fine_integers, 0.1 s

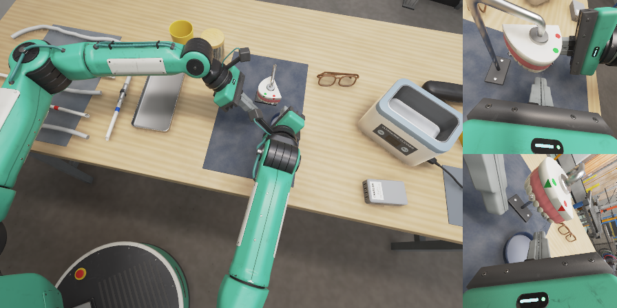R 824 300 867, 56 68 -47, 59 7 81, 0. L 744 340 867, 53 -51 -68, -57 -80 17, 0. Camera 527 34 1461, 17 33 -93, 91 -41 2
82448,30023,86660,13605,21931,15317,0,74436,34018,86714,24740,-6872,9876,0

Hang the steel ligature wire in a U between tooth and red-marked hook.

81848,30274,86221,14511,22088,15451,0,75011,33847,86323,24362,-6831,10460,0
